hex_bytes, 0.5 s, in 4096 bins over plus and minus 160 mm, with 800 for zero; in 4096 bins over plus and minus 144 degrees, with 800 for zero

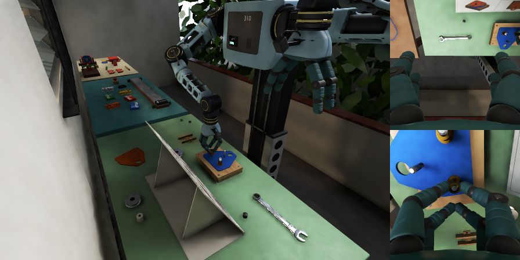R 58 548 775, 0 100 0, -95 0 -32, 11, tips 19 -14 131, 19 13 131, -19 6 130, -19 -6 130. L 222 169 435, 0 100 0, -48 0 88, 112, tips 19 66 131, 19 -66 131, -19 -66 131, -19 66 131. Base. Camera 620, -1 50 86, 100 2 0

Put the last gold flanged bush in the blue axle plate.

7FF800894800800800FFF800800800800800800800800800800800800800800800800800800000800800800800800800800800800800800800800800800
